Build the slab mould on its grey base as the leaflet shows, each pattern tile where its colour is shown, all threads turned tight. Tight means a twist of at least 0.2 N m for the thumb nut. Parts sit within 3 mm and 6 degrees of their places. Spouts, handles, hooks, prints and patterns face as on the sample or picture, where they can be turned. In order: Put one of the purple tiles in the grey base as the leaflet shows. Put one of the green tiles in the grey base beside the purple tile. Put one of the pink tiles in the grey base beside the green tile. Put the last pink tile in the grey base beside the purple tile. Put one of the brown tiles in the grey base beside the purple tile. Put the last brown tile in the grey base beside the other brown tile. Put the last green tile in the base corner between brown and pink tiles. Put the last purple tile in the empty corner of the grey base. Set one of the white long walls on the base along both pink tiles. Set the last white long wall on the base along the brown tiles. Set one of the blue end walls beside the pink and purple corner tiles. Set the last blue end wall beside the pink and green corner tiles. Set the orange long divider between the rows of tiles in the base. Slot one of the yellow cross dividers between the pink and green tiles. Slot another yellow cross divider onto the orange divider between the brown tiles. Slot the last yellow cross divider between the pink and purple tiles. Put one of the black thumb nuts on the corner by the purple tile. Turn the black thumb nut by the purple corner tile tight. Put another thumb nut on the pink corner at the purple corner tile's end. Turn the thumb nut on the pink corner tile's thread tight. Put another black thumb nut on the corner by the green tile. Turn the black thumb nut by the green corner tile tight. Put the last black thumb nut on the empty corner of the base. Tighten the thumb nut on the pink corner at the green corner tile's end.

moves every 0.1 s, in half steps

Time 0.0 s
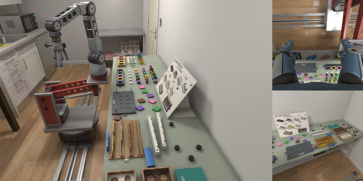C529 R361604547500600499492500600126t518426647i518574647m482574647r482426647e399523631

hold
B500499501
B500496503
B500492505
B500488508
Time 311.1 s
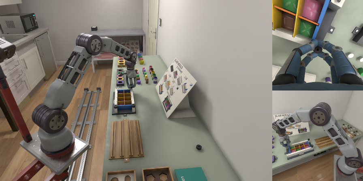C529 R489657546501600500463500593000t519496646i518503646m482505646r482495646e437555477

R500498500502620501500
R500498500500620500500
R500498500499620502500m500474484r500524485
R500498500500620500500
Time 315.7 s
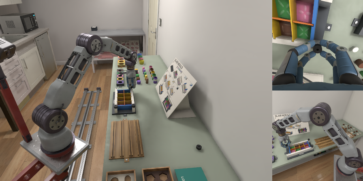C529 R489657546500600500463500593011t518486647i518514647m482514647r482487647e438555477

R500500500500380500500
R500500500500380500500
R500500500500380500500
R500500500500380500500
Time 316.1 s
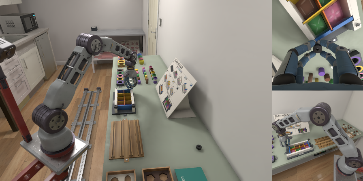C529 R489657546500600500410500544011t518486647i518514647m482514647r482487647e438555477

R500500500500380500500
R500500500500380500500
R500500500501382498500
R500500500501388498500
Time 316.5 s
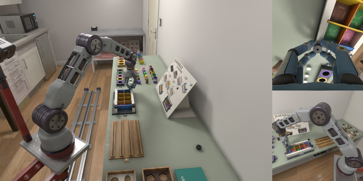C529 R489657546501600501411501455011t518486647i518514647m482514647r482487647e437555477

R498500499500426500500
hold
R500500500
R500500500500500500500
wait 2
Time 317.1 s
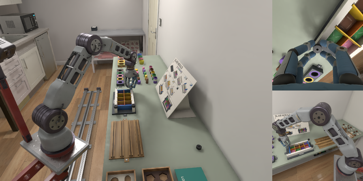C529 R489657546501600501424501435011t518486647i518514647m482514647r482487647e437555477

R500500500500504500500t500503500i500497500m500496500r500504500
R500500500500514500500t500505500i500495500m500494500r500505500
R500500500500552500500t500505500i500495500r500505500
R500500500500592500500t500505500i500495500m500494500r500505500
